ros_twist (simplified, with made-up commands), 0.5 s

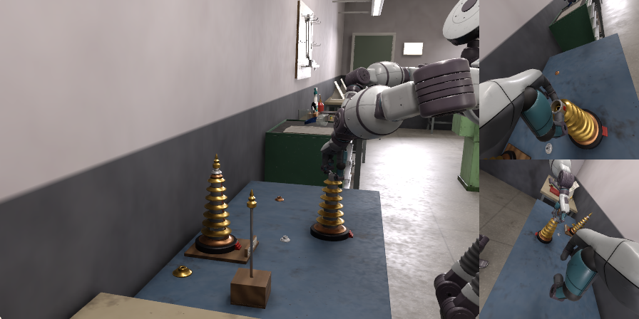R 505 -268 327, 1 3 -100, 29 96 3, 23, tips 24 28 133, 25 88 135, 9 54 93. L 547 146 207, 2 -2 -100, -55 84 -3, 14, tips 24 -33 133, 26 -82 135, 9 -54 81. Base. Camera 464 1707 603, 26 -94 -21, -96 -26 1

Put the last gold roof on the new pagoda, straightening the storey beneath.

right_twist: {linear: {x: 0.000, y: 0.000, z: 0.000}, angular: {x: 0.00, y: 0.00, z: 0.00}}
right_gripper: {position: 0.023}
right_thumb: {thumb_x: 0.000, thumb_y: 0.000, thumb_z: 0.000}
right_index: {index_x: 0.000, index_y: 0.000, index_z: 0.000}
right_middle: {middle_x: 0.000, middle_y: 0.000, middle_z: 0.000}
left_twist: {linear: {x: 0.000, y: -0.001, z: -0.006}, angular: {x: 0.01, y: 0.01, z: -0.09}}
left_gripper: {position: 0.015}
left_thumb: {thumb_x: 0.000, thumb_y: 0.009, thumb_z: 0.003}
left_index: {index_x: -0.002, index_y: -0.016, index_z: 0.005}
left_middle: {middle_x: 0.000, middle_y: -0.005, middle_z: -0.004}
cmd_vel: {linear: {x: 0.000, y: 0.000}, angular: {z: 0.000}}
